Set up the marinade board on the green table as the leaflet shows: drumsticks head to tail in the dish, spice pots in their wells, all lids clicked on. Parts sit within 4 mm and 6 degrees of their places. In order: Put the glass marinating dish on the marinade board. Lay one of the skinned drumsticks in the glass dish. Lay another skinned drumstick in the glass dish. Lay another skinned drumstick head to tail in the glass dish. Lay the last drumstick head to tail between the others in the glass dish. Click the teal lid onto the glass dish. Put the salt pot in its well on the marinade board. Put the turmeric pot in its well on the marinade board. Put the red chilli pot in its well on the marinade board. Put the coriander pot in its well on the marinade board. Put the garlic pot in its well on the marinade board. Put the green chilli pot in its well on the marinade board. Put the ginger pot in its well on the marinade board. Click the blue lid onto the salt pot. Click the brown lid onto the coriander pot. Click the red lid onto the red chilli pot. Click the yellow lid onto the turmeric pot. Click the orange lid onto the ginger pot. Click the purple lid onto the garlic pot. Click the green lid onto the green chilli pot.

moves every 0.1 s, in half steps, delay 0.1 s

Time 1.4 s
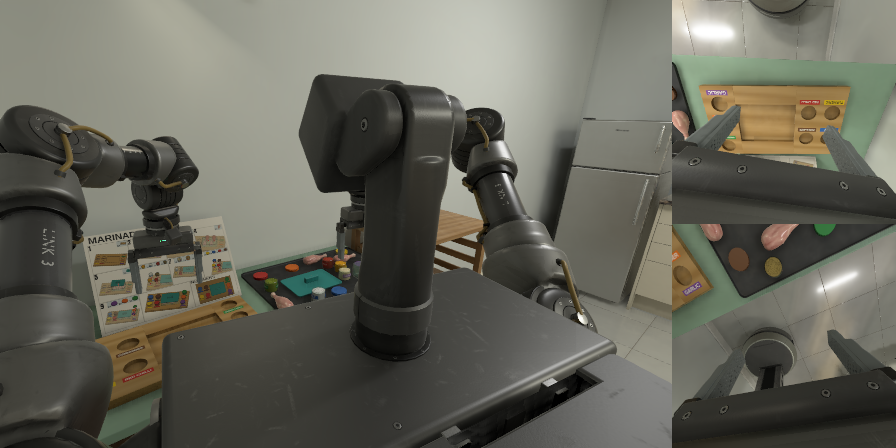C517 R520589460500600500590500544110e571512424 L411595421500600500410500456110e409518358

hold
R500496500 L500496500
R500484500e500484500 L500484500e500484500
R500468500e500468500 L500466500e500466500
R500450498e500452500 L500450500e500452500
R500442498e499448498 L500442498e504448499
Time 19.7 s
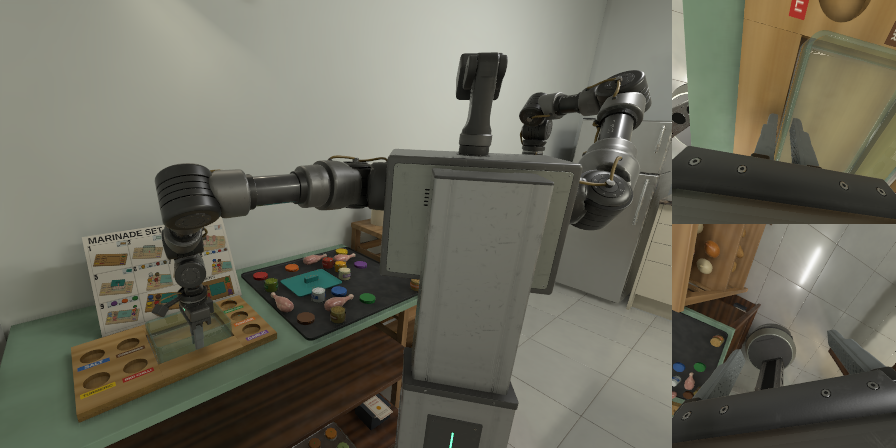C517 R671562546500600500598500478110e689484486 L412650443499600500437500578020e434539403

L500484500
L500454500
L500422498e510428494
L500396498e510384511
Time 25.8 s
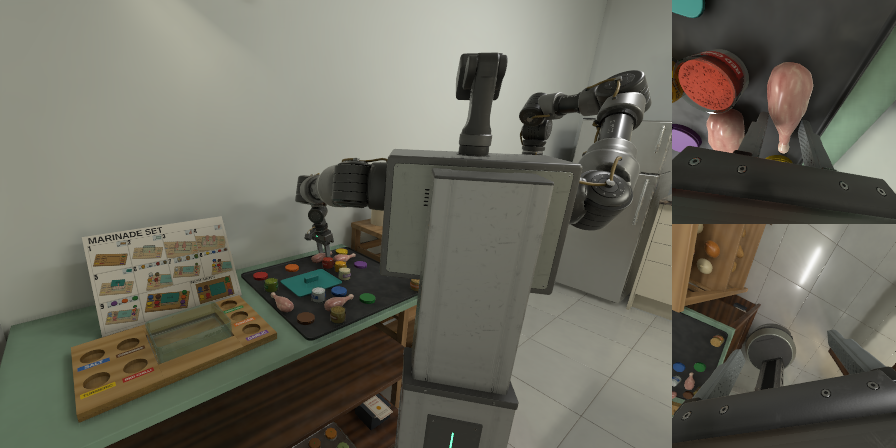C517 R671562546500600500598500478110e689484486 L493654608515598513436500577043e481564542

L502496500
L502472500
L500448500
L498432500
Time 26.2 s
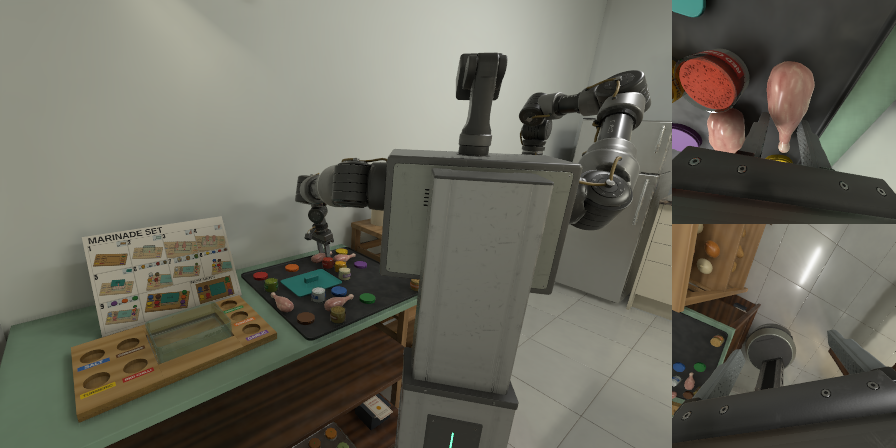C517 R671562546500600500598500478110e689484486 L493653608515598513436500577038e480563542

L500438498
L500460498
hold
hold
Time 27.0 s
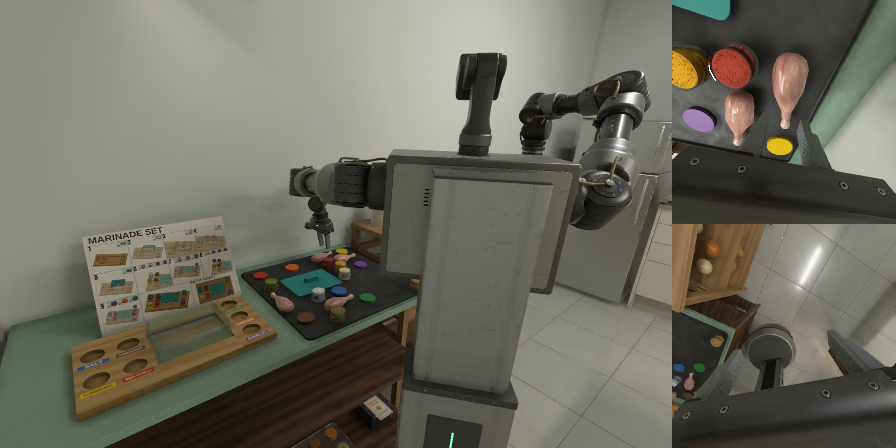C517 R671562546500600500598500478110e689484486 L493642608515598513436500577038e475557541

L523498532514482485500
L526498537516480483500
L525498535514482485500
L519498525511486490500
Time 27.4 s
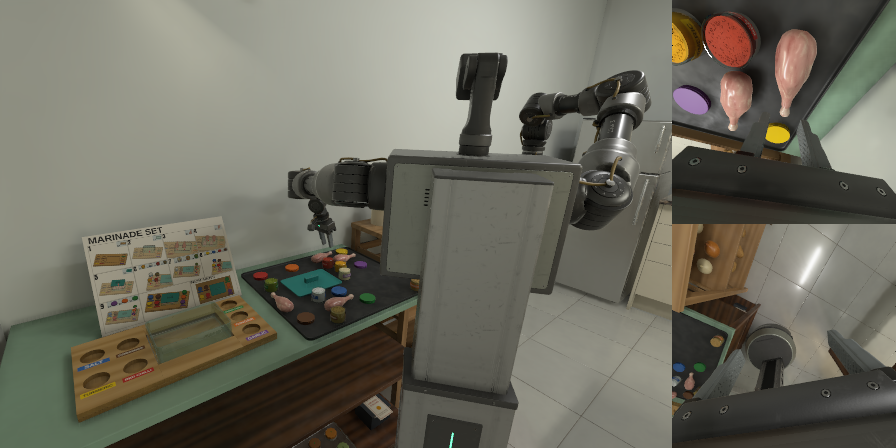C517 R671562546500600500598500478110e689484486 L497641613521595522429500570038e473559540

L511498513506492493500
hold
hold
hold
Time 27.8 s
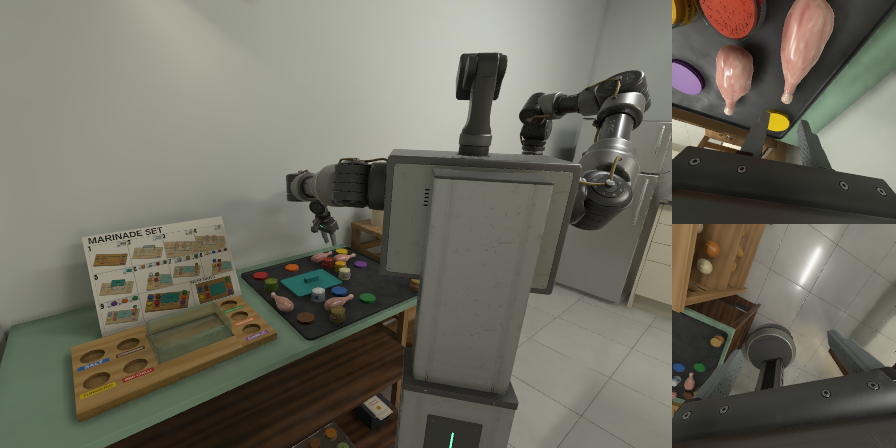C517 R671562546500600500598500478110e689484486 L500641617525593528425501566038e472561539

hold
L500522500501498502500e503504503
L500540500501496502500
L500554500
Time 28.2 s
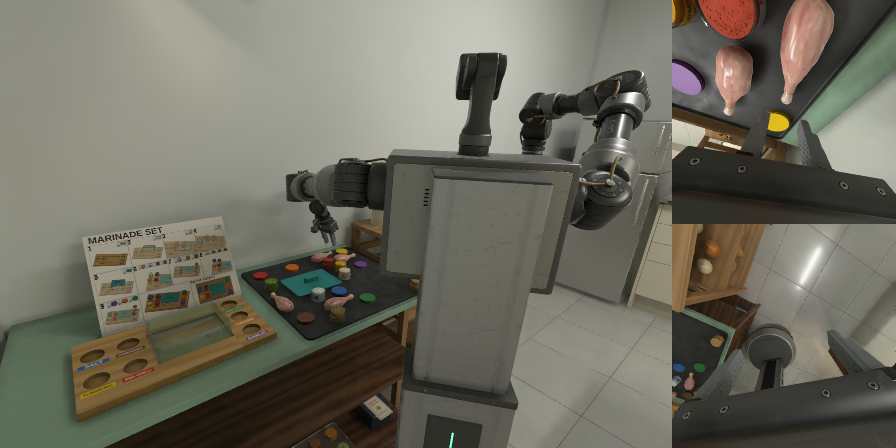C517 R671562546500600500598500478110e689484486 L499641617525593528425501566038e472561539

L500550500500498500500
L500544500
L500532500
L500516500
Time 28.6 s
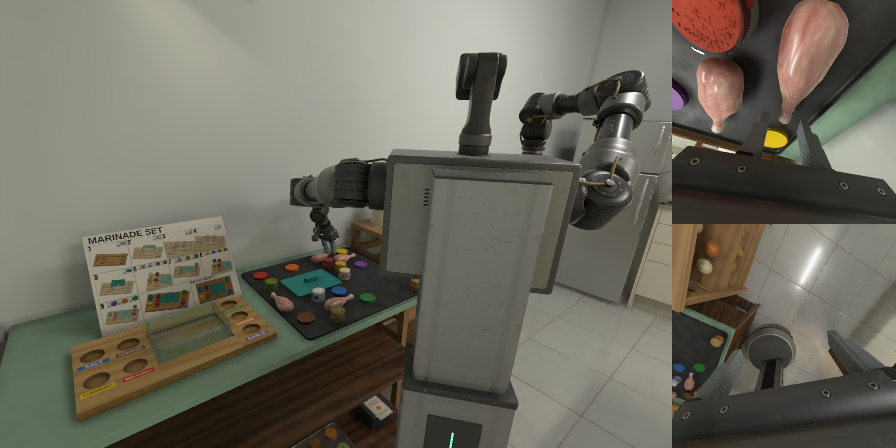C517 R671562546500600500598500478110e689484486 L499652617524593528423500564038e476566539

hold
hold
L500500500500500500470
L500500500
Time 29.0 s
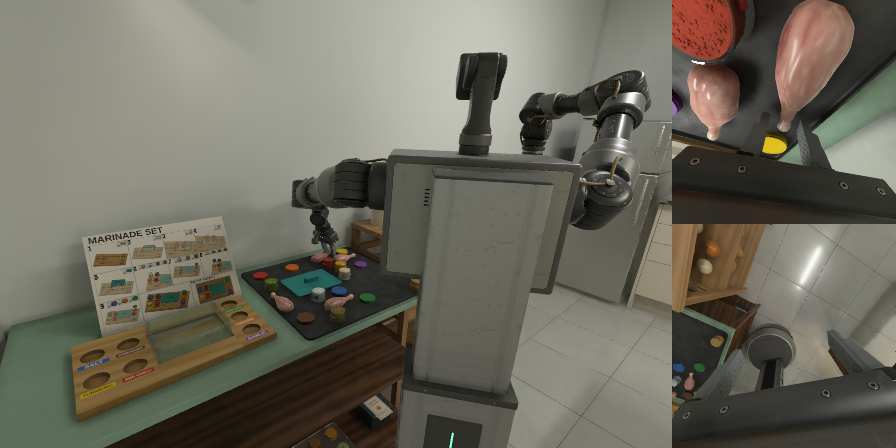C517 R671562546500600500598500478110e689484486 L499654617524593529424500564038e477567539

hold
hold
hold
hold
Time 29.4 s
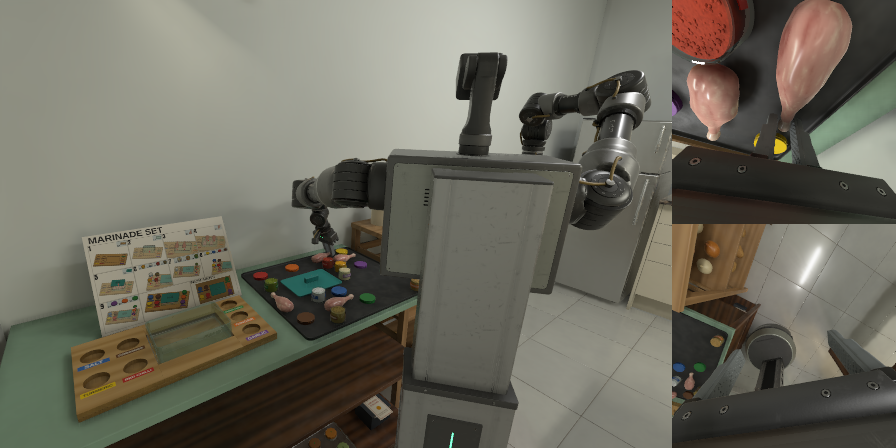C517 R671562546500600500598500478110e689484486 L499654617524593529424500565019e477567539

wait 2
L500472498
L495444495500498500500
L478424472500492500500
L456426442500486500500
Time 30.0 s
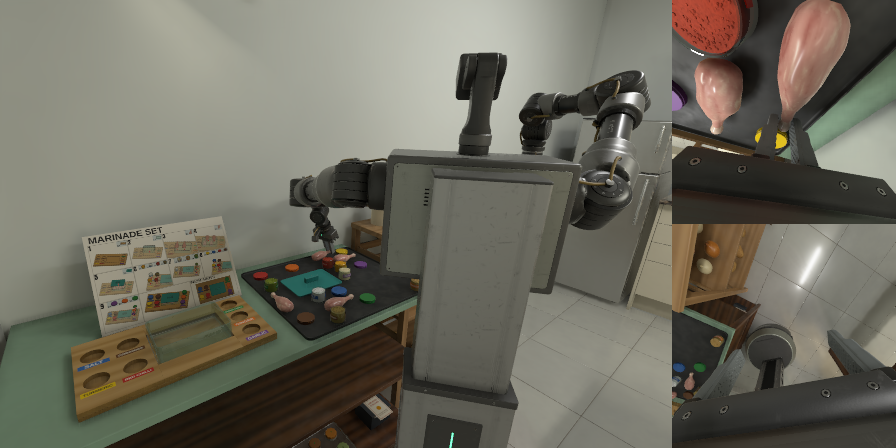C517 R671562546500600500598500478110e689484486 L499650616523593529423499564017e474564539

L436444417500480500500
L426462404499478498500
L423482399499476498500
L422490397498474500500e404478409
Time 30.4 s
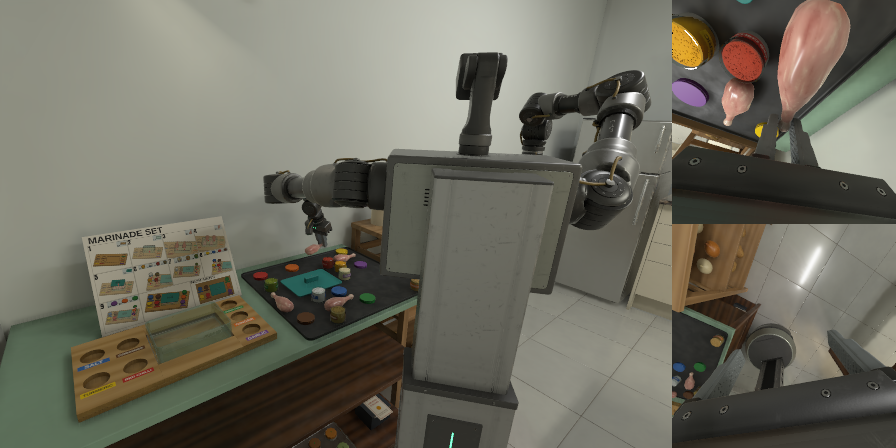C517 R671562546500600500598500478110e689484486 L489638603520593532416499555017e453560526

L424494398498474500500e415474408
L424494398498476500500e424472406
L424494398500476500500e432468406
L422494397500476500500
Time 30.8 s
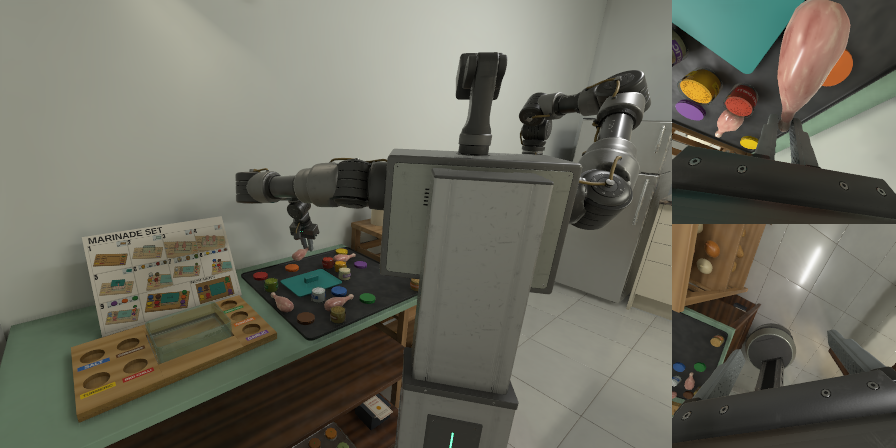C517 R671562546500600500598500478110e689484486 L474637584514593535408500539017e436555508

L422494397498474500500
L423494399498476500500
L424494398498476500500
L423494399500476500500
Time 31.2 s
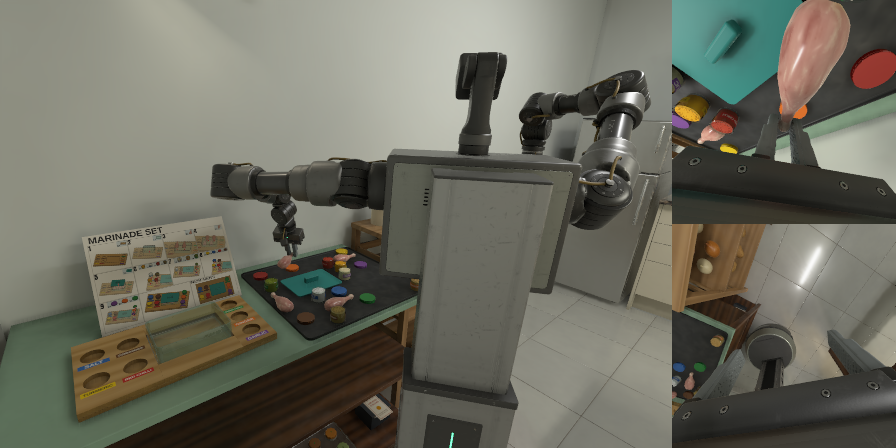C517 R671562546500600500598500478110e689484486 L459636564508593536403500524017e425548490

L424494398500474500500
L421494399500474500500
L422494397498474500500e487442407
L422492397500476500500
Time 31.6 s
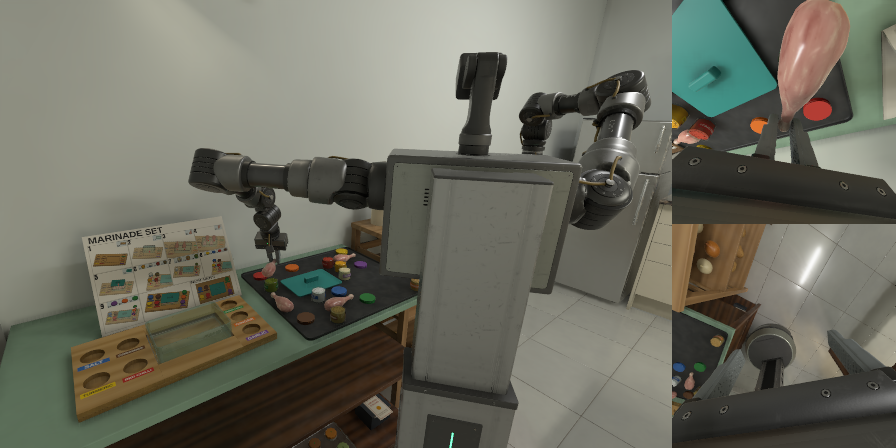C517 R671562546500600500598500478110e689484486 L445635545502593537400499507017e420536472

L424494398500476500500
L422494397498476500500
L422494397498474500500
L423492399500474500500
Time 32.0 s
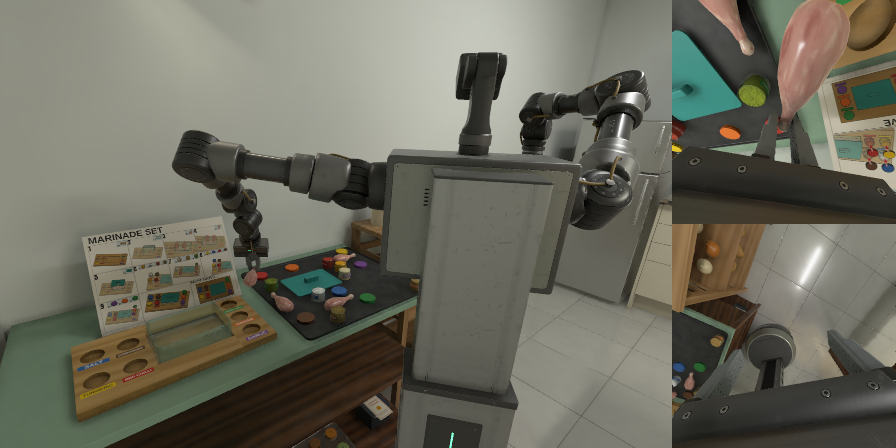C517 R671562546500600500598500478110e689484486 L430633525496593537400500490017e419526455

L422494397500474500500e514464423
L422492395500476500500
L424494398500476500500
L422492397500474500500
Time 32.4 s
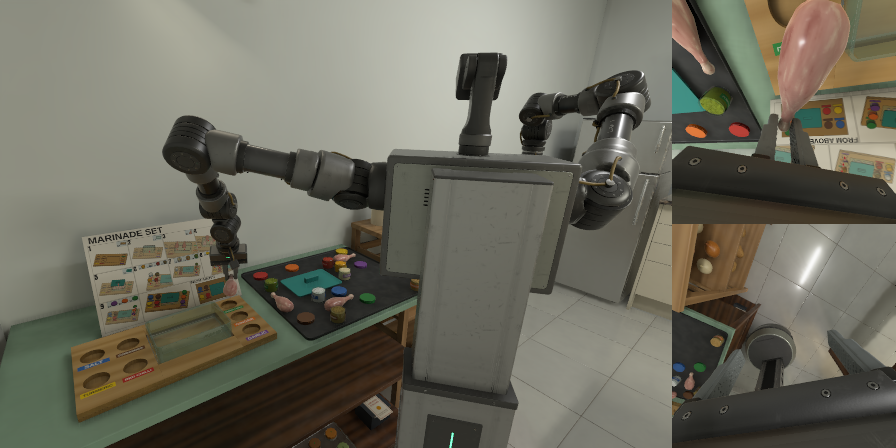C517 R671562546500600500598500478110e689484486 L415632506490593536404500474017e422519441

L422494397498474500500
L424494398498474500500
L424494398500476502500
L424494398500474502500
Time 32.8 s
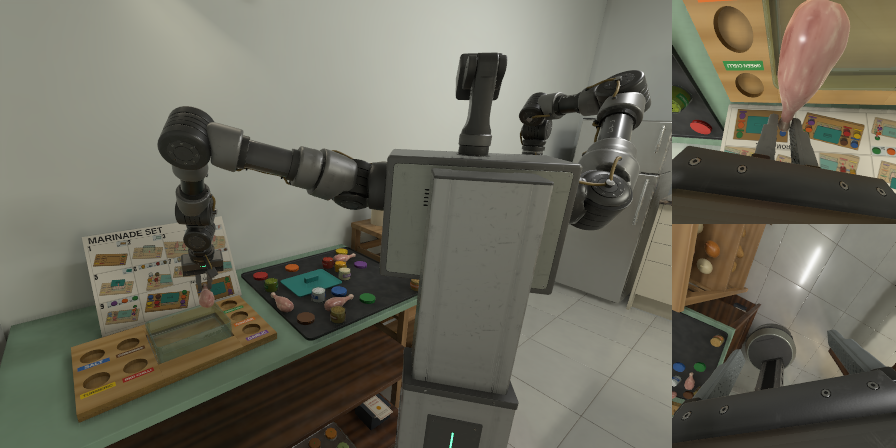C517 R671562546500600500598500478110e689484486 L400631486484593533409500458017e426514430

L422496395500474500500
L426498398498474500500
L438504415500480500500
L455510438500486500500
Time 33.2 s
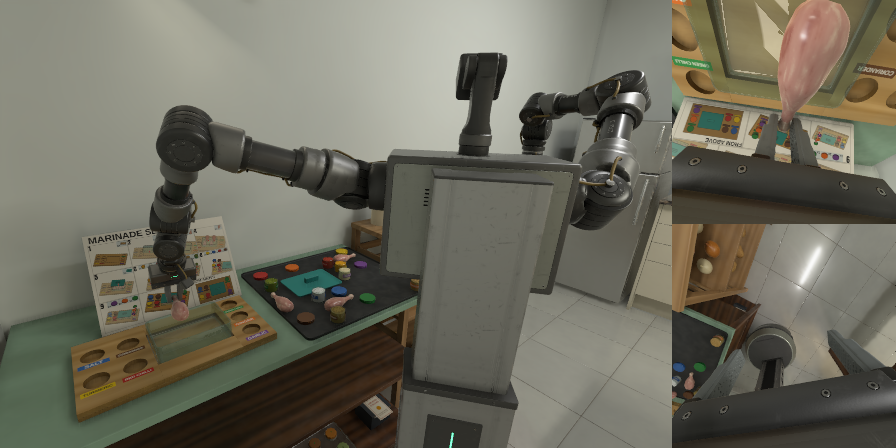C517 R671562546500600500598500478110e689484486 L386631466479593530418500443017e429514421

L475510465500492500500
hold
hold
hold
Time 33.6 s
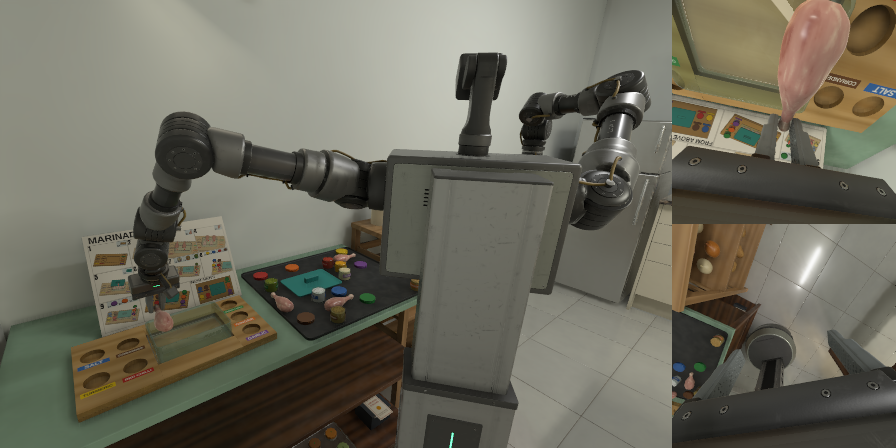C517 R671562546500600500598500478110e689484486 L380632458477593529422500438017e429517418

hold
L500498500
L500508502
L499524504
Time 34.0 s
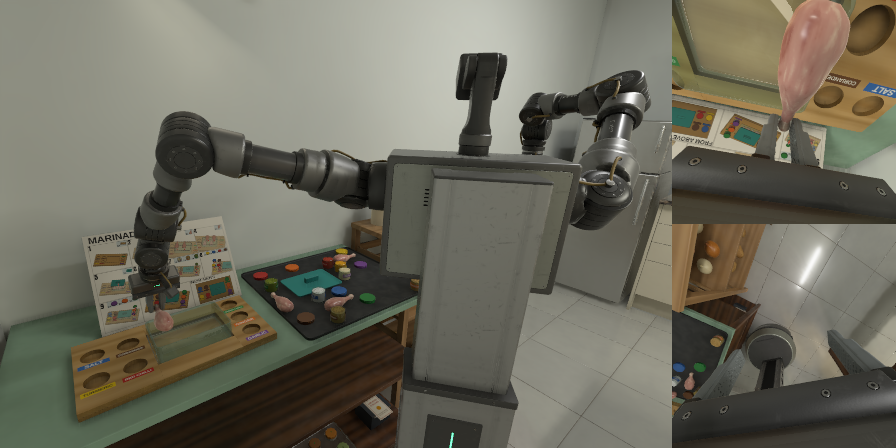C517 R671562546500600500598500478110e689484486 L380632458477593529422500438017e429517418

L499542504
L500550502
L500554500
L500552498498498500500
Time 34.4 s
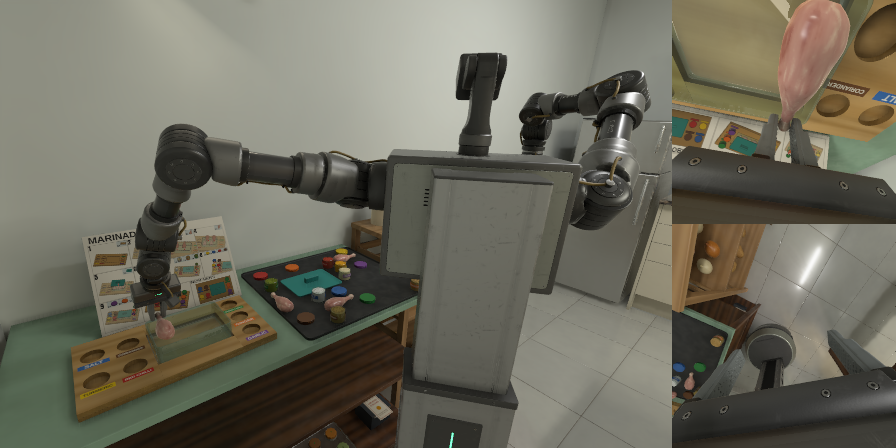C517 R671562546500600500598500478110e689484486 L379640458477593529422500438017e428523419

L500546498
L500536500
L500528500
L502522500
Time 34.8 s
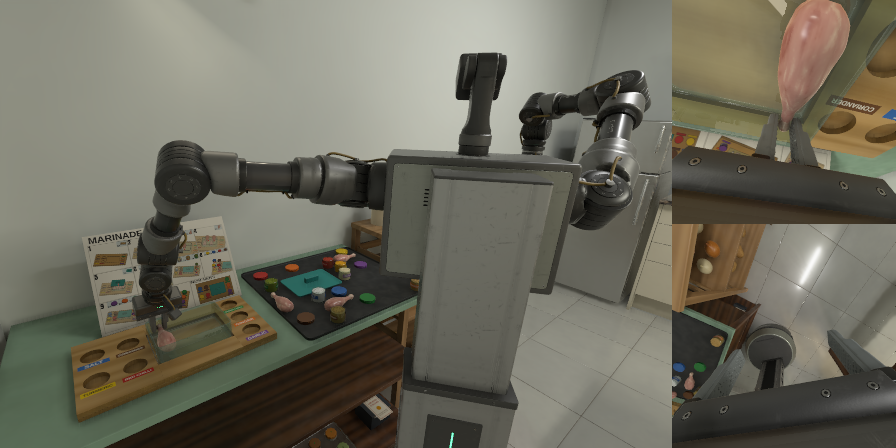C517 R671562546500600500598500478110e689484486 L379649458477593529422500437017e426530420

L502516500
L500508500
hold
L500500498
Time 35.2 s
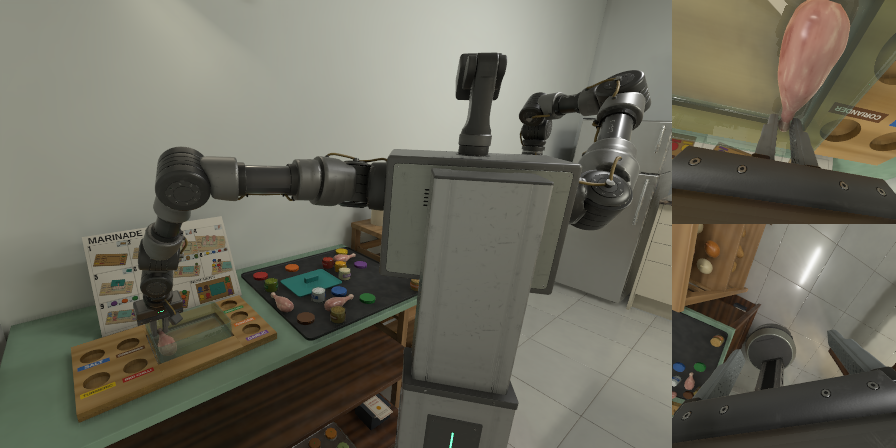C517 R671562546500600500598500478110e689484486 L379652458477593528422500437017e425534421

hold
L500500498500500500510
L500500498502500500504
hold
L500500500500500500500
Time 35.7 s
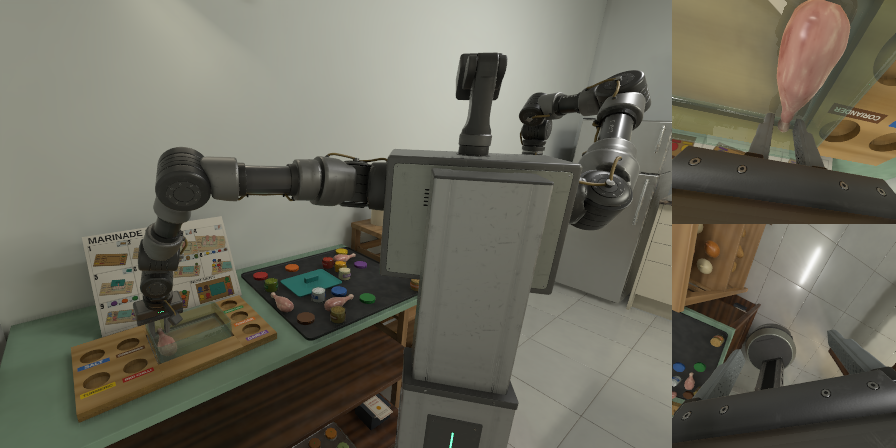C517 R671562546500600500598500478110e689484486 L379652458477593529422500437021e425534420

L501494502
L500468502
L502438500
L507410504500502500500
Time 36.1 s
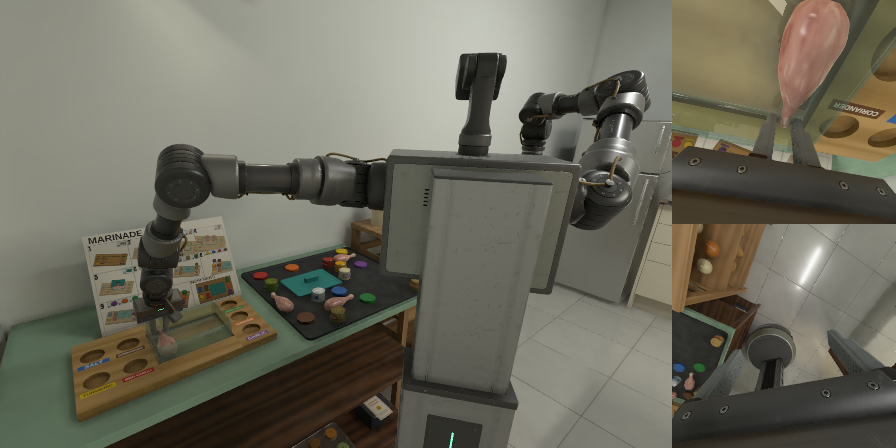C517 R671562546500600500598500478110e689484486 L379648458477593529422500437021e426532420

L521402513500506500500
L551430537499516498500
L580468560495524497540
L601498577495530495540
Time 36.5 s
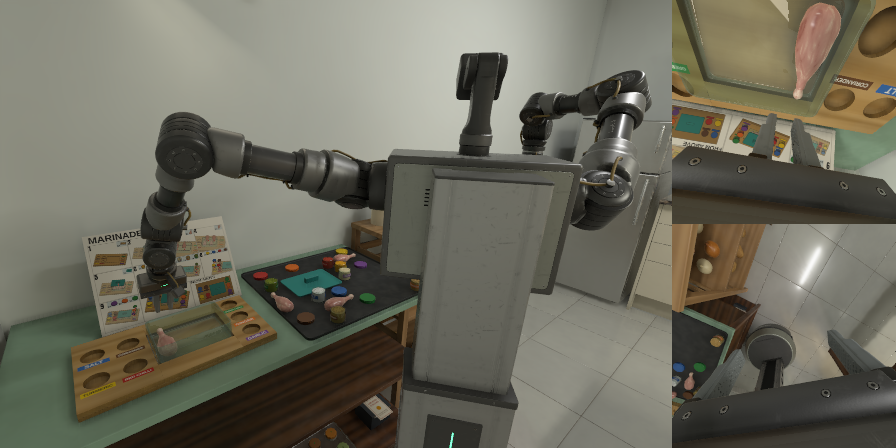C517 R672562546500600500598500478110e689484486 L385633462479593529418500442021e429517419

L602506582495530497540
L602508582495532497527
L599506583493530496500
L595506586493530496500
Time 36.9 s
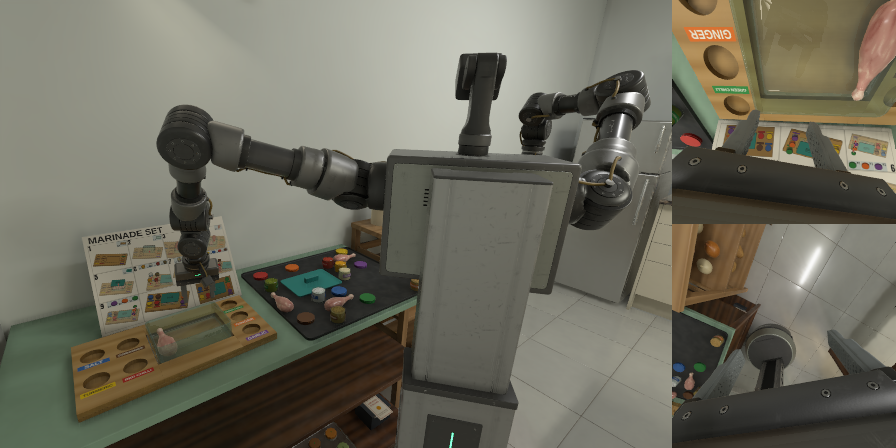C517 R671562546500600500598500478110e689484486 L405634478487595529408499460062e427514427

L592506590493530496500
L591508594493532496500
L587508593492532498500
L587508593494532499500
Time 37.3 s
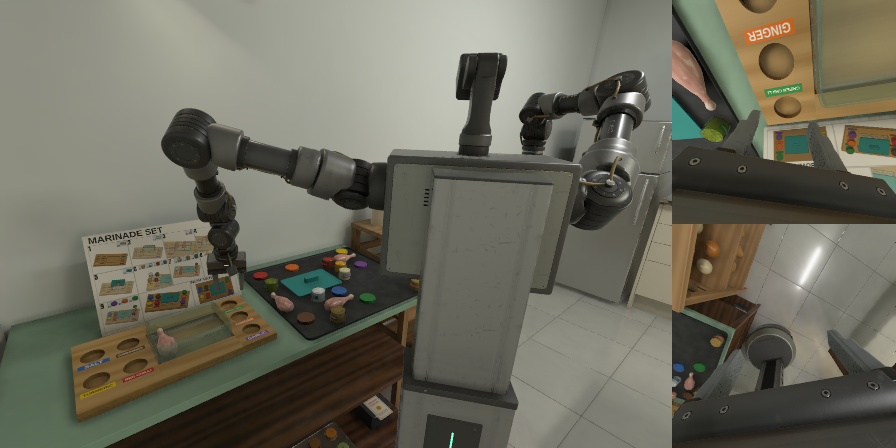C517 R671562546500600500598500478110e689484486 L422635495494596526402500479062e423515440

L587506593494530499500
L586506595494530499500
L586506597492532500500
L584508596492532500500
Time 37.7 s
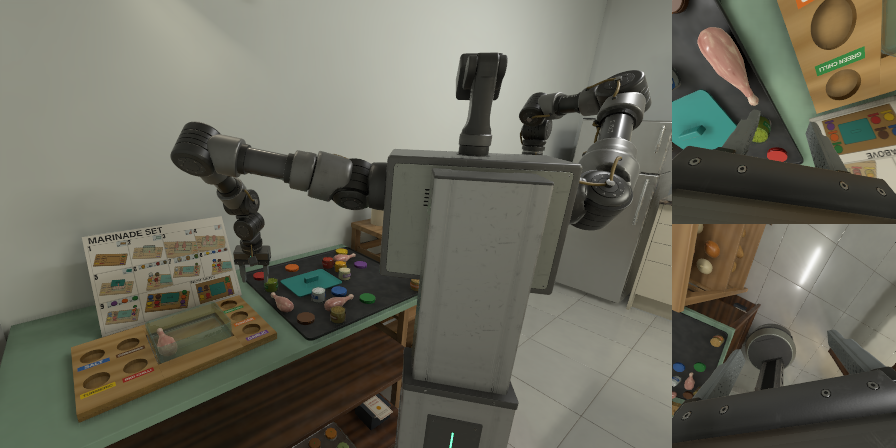C517 R671562546500600500598500478110e689484486 L438636513500597522400500499062e420523456

L584506596492530500500
L582506596494530501500
L582506596493530503500
L580506595493530503500
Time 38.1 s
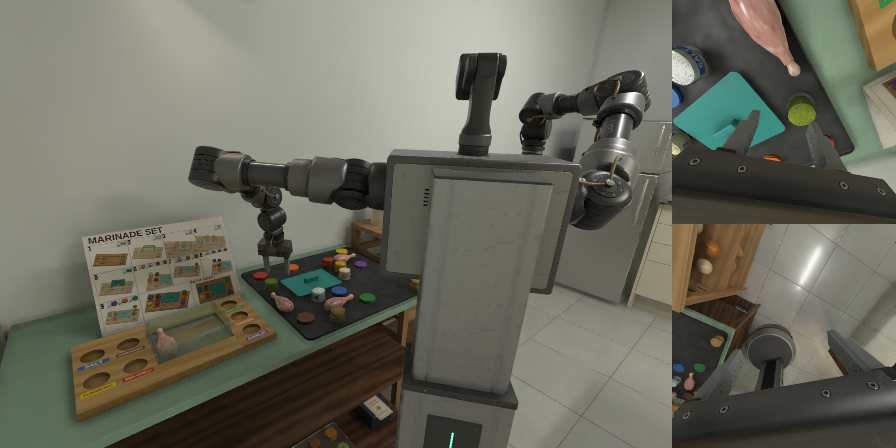C517 R671562546500600500598500478110e689484486 L454638531504598517402500520062e420537474

L582506596493532503500
L582506598493532503500e555568616
L582508598493530504500e566556619
L582506598493530504500e575534619
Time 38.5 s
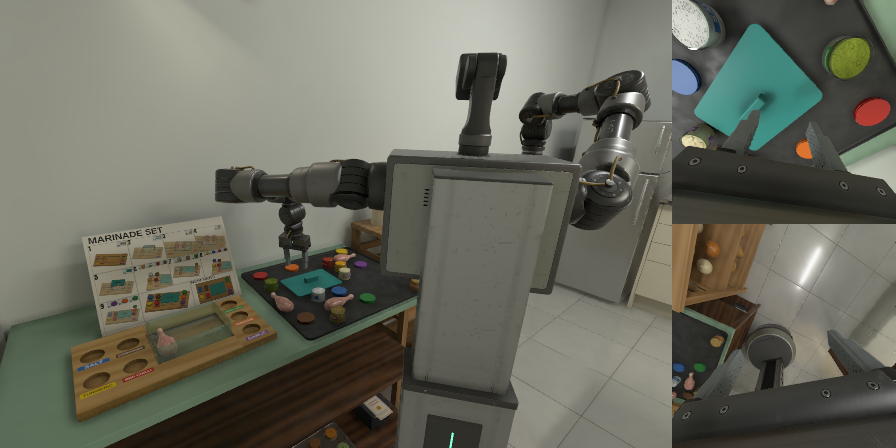C517 R671562546500600500598500478110e689484486 L469639550505599511408501540062e427552495

L582506596493530504500e583518616
L580506597495530505500e590496614
L578506595495530505500e597480610
L578506597497532505500e606470606
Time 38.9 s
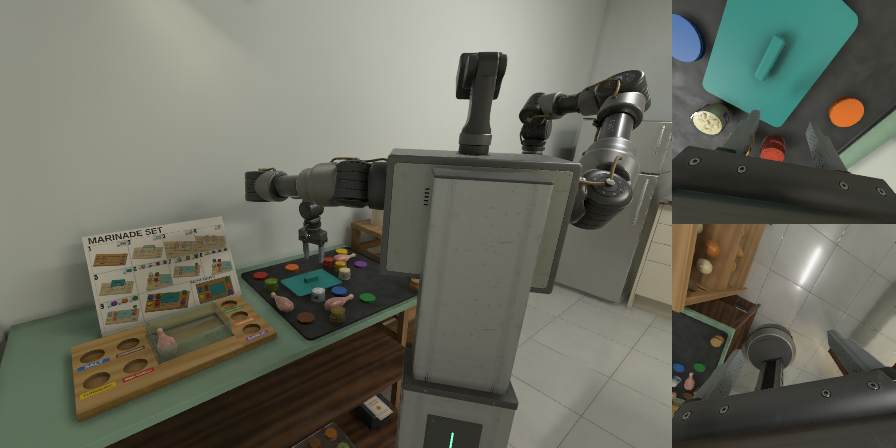C517 R671562546500600500598500478110e689484486 L485641568505600506418501557062e443556517

L577504599497532505500e617478598
L577504599497530505500e627488588
L576504594497528505500e636488578
L567504582497526505500e631488562
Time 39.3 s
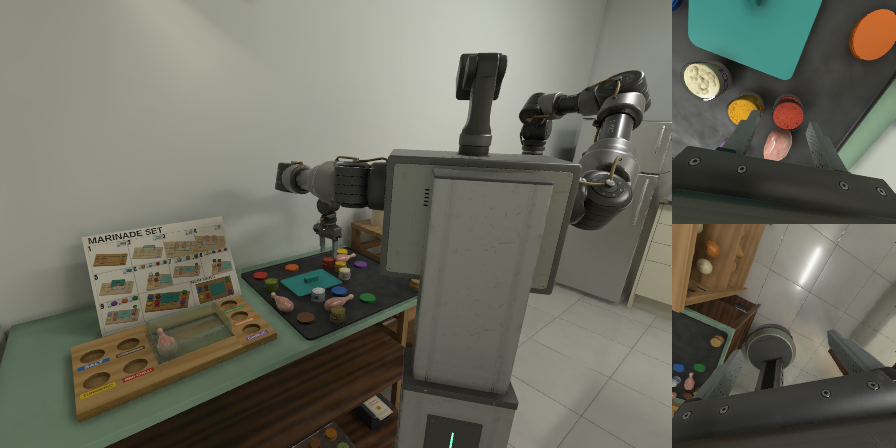C517 R671562546500600500598500478110e689484486 L497641585502600502430500571062e464552536

L549504561499520504500
L527502533
L509500513
hold
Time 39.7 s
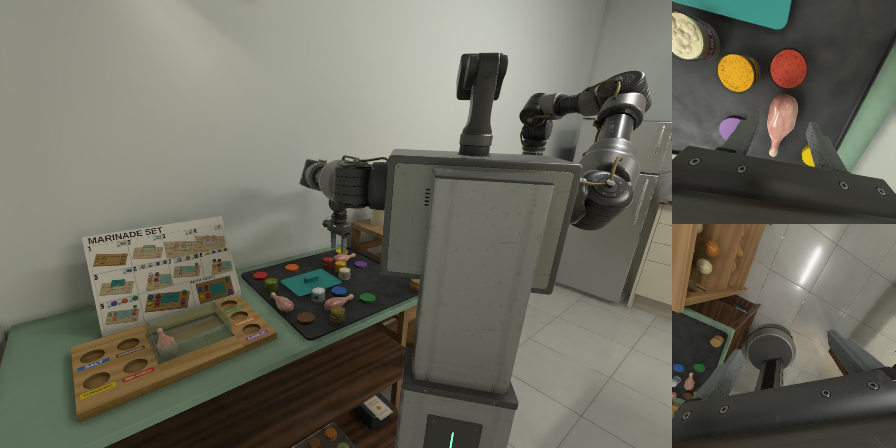C517 R672562546500600500598500478110e689484486 L508642598500600500440500580062e485551546

L498502500500500500500
hold
hold
hold
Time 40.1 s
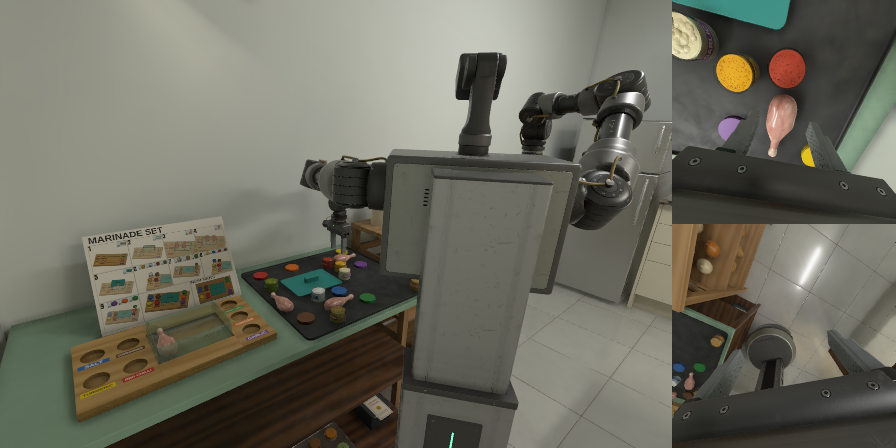C517 R671562546500600500598500478110e689484486 L508642598500600500441500580062e486551546

L500518498
L501538496
L501552496
L500548498
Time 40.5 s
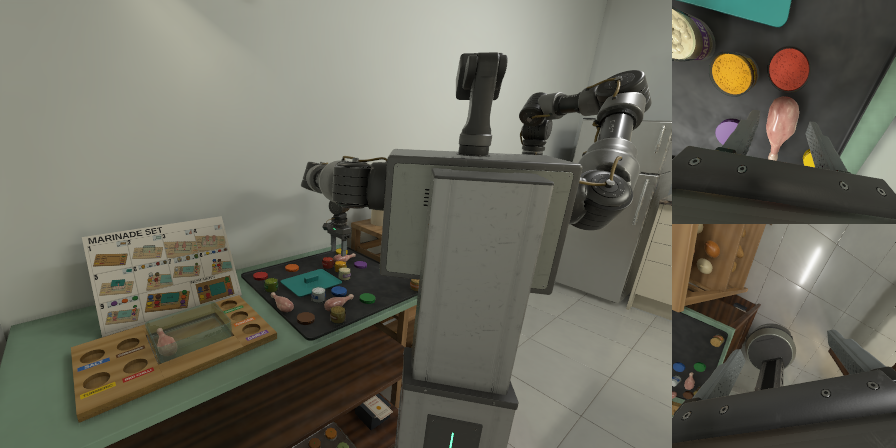C517 R671562546500600500598500478110e689484486 L508647598500600500440500580062e486553546

L500540500
L500530500
L500518500
hold
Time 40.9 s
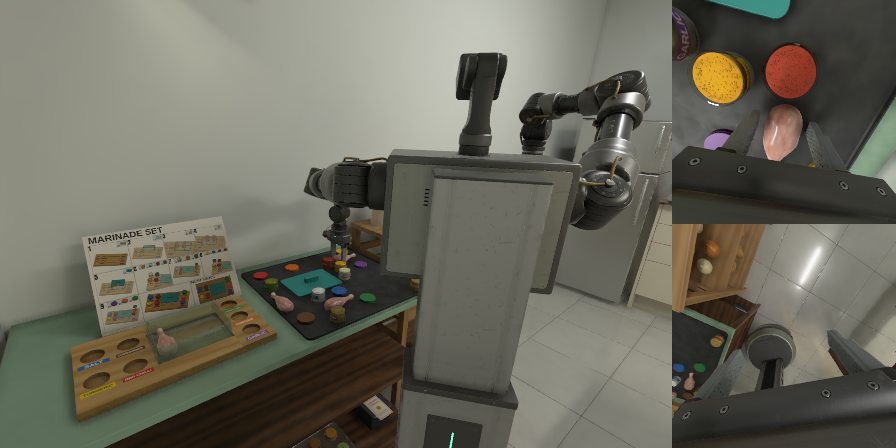C517 R671562546500600500598500478110e689484486 L508654598500600500440500580062e489558546

hold
L500498500500500500469
hold
hold
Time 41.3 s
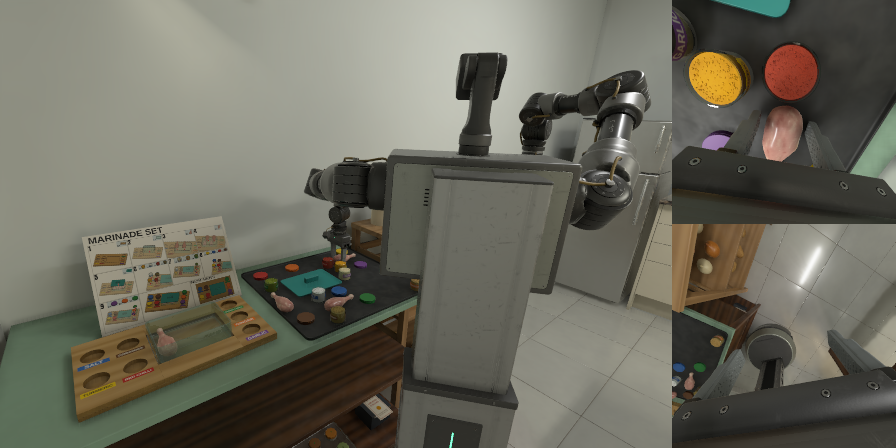C517 R671562546500600500598500478110e689484486 L508654598500600500440500580052e489559546

hold
hold
hold
L500476500
L499450498
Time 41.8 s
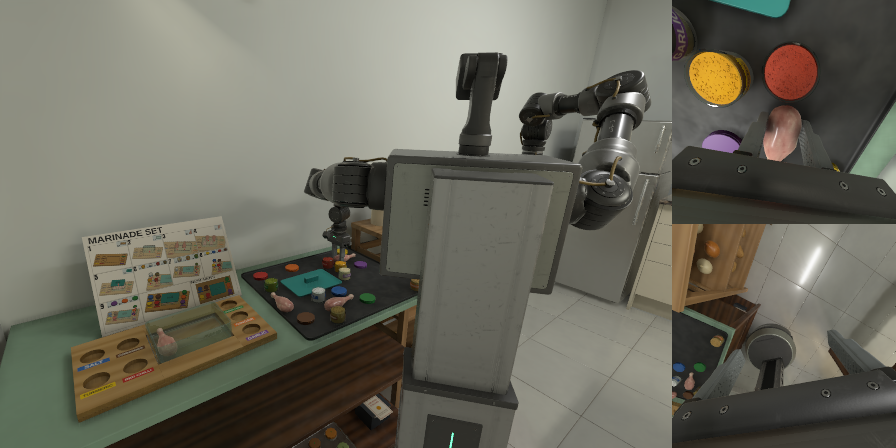C517 R671562546500600500598500478110e689484486 L508654598500600500440500580041e489559546

L496418493500498500500
L487410478500494500500e447428491
L467430449500484500500
L446464417500474500500
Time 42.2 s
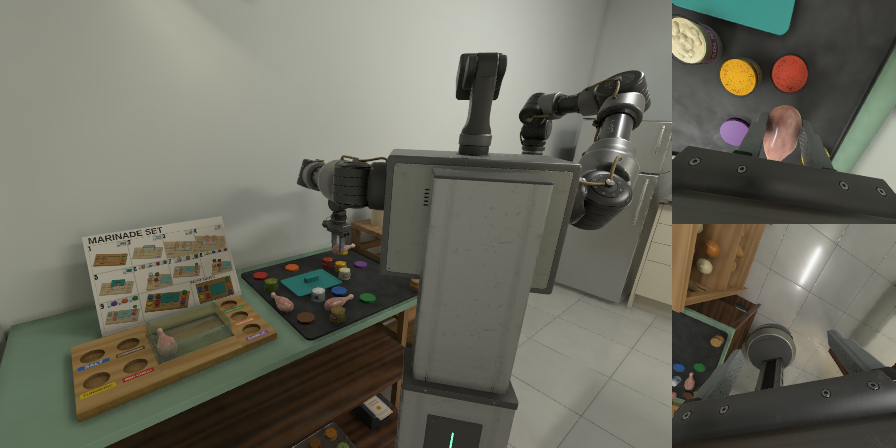C517 R671562546500600500598500478110e689484486 L507640595500600500439500579041e483551545

L431488399498468500500
L427496394498466500500
L428498395498466500500
L430498395498468500500
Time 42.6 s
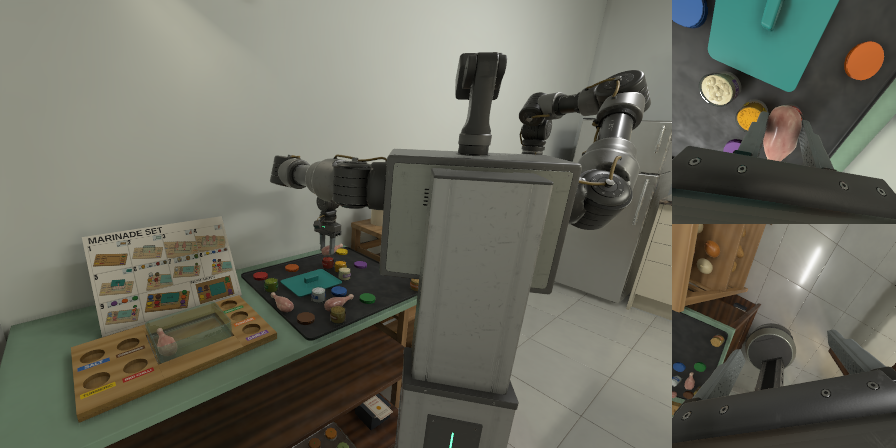C517 R671562546500600500598500478110e689484486 L494637577500600501424499565041e461547535

L432496397498468500500
L432498397500468500500
L430500395500466500500
L430498395500466500500
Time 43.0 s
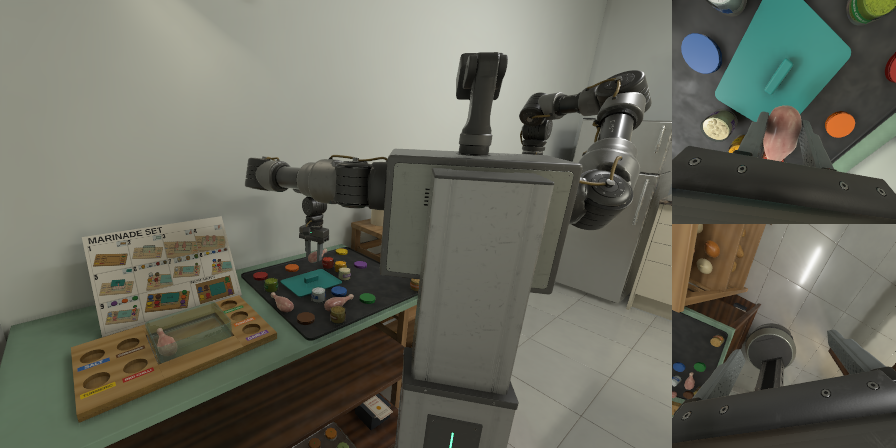C517 R671562546500600500598500478110e689484486 L481637557499600500412499547041e443547520

L430498395498466500500
L432498397498468500500
L432498397498468500500
L432498397500468500500
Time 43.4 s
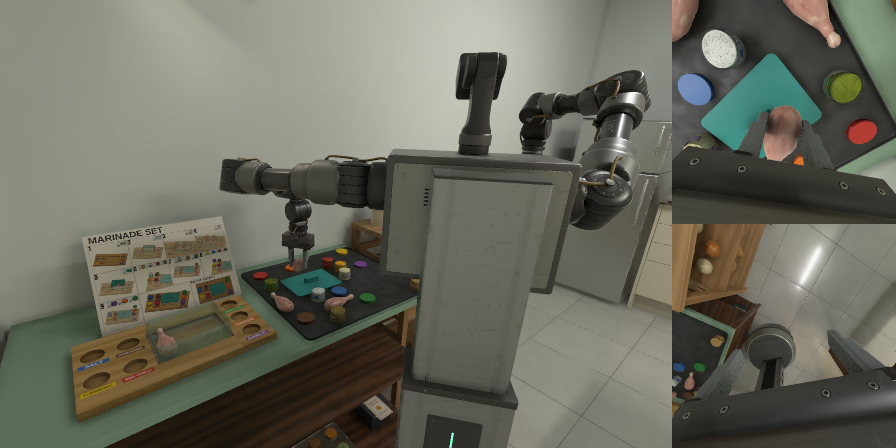C517 R671562546500600500598500478110e689484486 L468636537499600500404499526041e430546501

L430496397500468500500
L430496397500468500500
L432496397500466498500e469480371
L434498398500468500500e477482371
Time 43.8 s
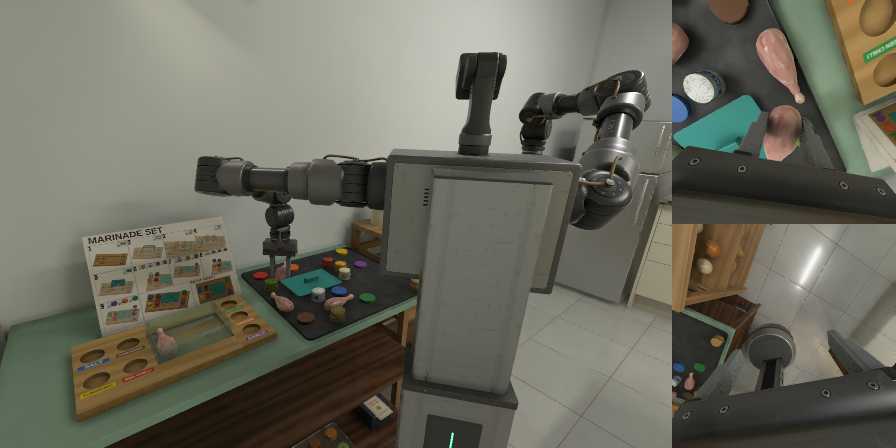C517 R671562546500600500598500478110e689484486 L455636518499600500400499505041e421543478

L432498397498468500500e486484369
L430496397500468500500
L430498397500466500500
L432498397500466500500
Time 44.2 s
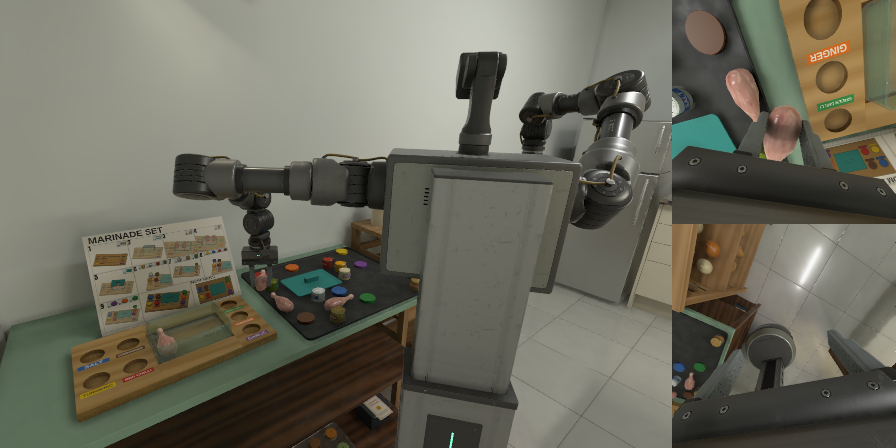C517 R671562546500600500598500478110e689484486 L442636498500600500401500483041e418539453

L432498397500466500500e521480376
L432496397500468500500e529486379
L430496397500468500500
L430498395500468502500
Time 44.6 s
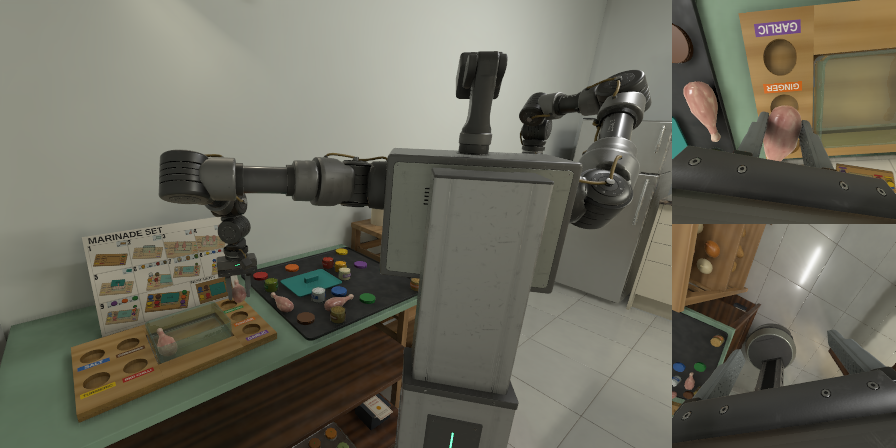C517 R671562546500600500598500478110e689484486 L429635479500600500407500462041e422535429

L430498397500466502500
L435498402500468502500e537488424
L444496417500474500500e533496438
L460498437500480500500
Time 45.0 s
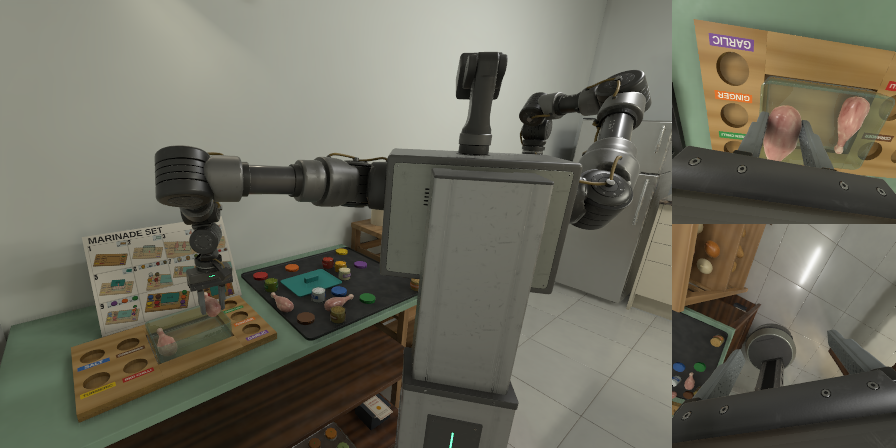C517 R671562546500600500598500478110e689484486 L416635459500600500418500443041e429532412

L475498465500488500500
hold
hold
hold
